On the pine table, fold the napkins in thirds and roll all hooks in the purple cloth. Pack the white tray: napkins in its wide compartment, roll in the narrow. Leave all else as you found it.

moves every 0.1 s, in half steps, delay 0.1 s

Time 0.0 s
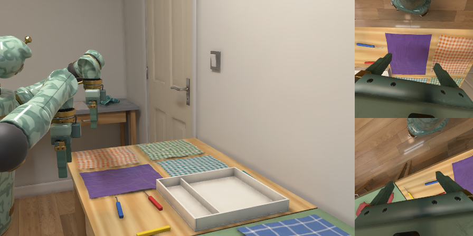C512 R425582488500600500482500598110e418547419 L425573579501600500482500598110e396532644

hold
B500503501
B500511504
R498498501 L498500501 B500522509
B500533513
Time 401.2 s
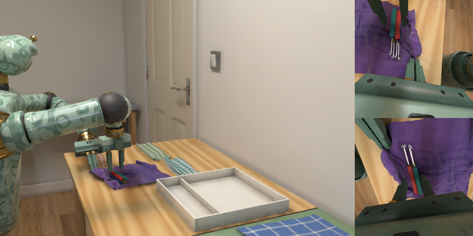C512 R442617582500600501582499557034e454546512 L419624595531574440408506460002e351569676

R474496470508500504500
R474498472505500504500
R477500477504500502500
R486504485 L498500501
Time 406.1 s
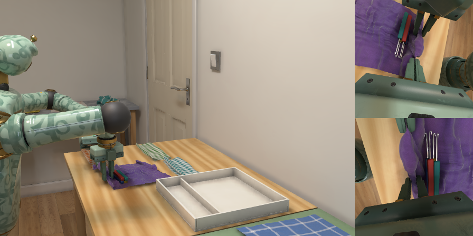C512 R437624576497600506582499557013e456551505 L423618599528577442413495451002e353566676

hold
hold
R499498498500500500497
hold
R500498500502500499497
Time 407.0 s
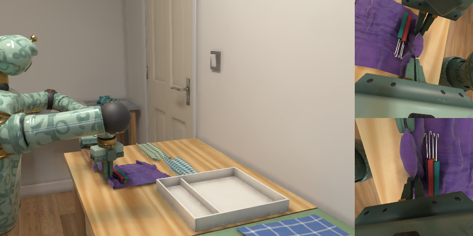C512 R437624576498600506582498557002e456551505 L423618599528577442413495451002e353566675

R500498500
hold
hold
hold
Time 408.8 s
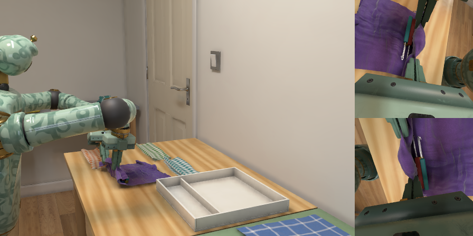C512 R444615579482598500586516549002e455549508 L430616601520577439413486454002e359566674

R508498504496504508500 L507498502
R503498500
hold
hold
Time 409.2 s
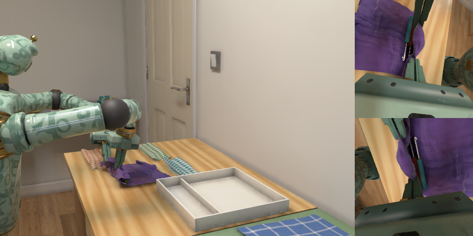C512 R445615579478598498586520547002e455550509 L431616601518576438412484455002e360566673

R506502501494500512500 L505502504498498507500
R511504504488500524500 L511502504494498515500
R512506506486500528500 L512502506493500518500
R510504503488500527500 L511502507492500516500
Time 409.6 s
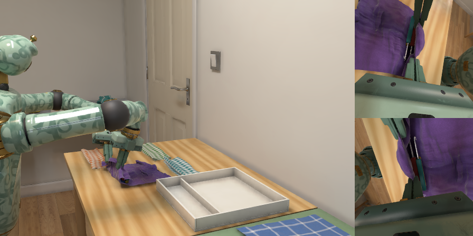C512 R447616580465593492582535545002e454552515 L433617602512576436415475455002e363567672

R507502502490500526500 L509500505492500516500
R507504502490498523500 L509502505493500518500e526498488
R507506502489498521500 L510502503493500518500e526498488
R505504504489500521500 L508502504492500516500e523502487
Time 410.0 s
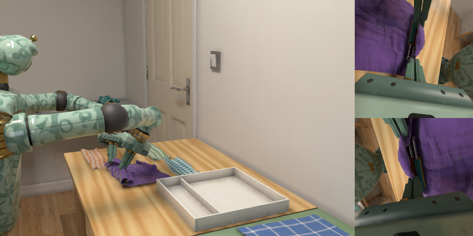C512 R449616581449585485574552543002e450556523 L435617604502573432418462456002e368567670

R505502504490500520500 L506502505492500516500
R502502503492500519500 L505502504492500516500
L503502500496500511500
hold
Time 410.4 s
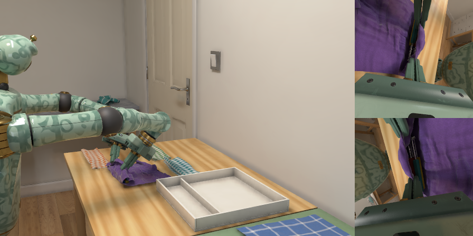C512 R450617582438576481567563539002e445561532 L436618604495569428423451459002e372568667

R499498498500500500500
hold
hold
hold
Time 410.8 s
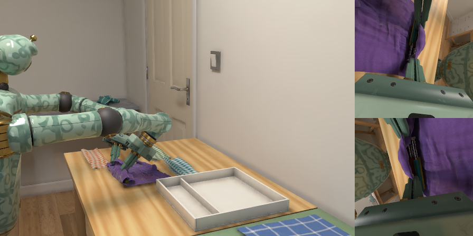C512 R450617582438576481566564539002e445561532 L436618604495569428423451459002e372568667

hold
hold
R503500500498500501500 L501500502500500503500
R506502501 L505500504498500504500
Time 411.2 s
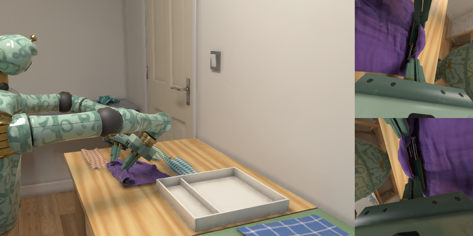C512 R450617582438576481566564539002e445561533 L436618605494569428423451459002e372568667

R505504504498500504500 L508500504496500505500
R507504502 L508500504498500507500
R507506502498500504500 L507502502498500507500
R507502502 L505502504498500504500
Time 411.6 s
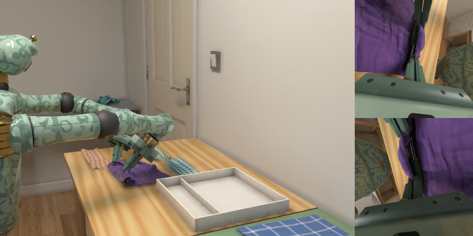C512 R452618582436574480565566538002e440566539 L438618605491567427426446460002e375568665

L502502503500500503500
R498498501 L500498500
L500498497500500500500
L499498498
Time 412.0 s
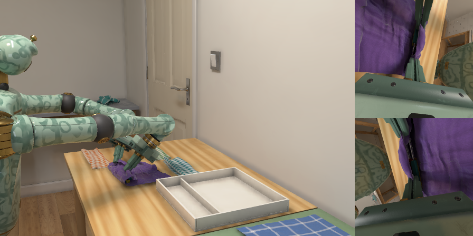C512 R452618583436574480565566538002e437568542 L439618606490567426427445460002e376569665

hold
hold
hold
hold
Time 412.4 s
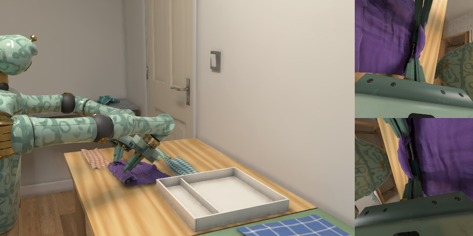C512 R452618583436574480565566538002e437568543 L439618606490567426426445460002e375569665

hold
hold
hold
R499498498500500500506e513492490
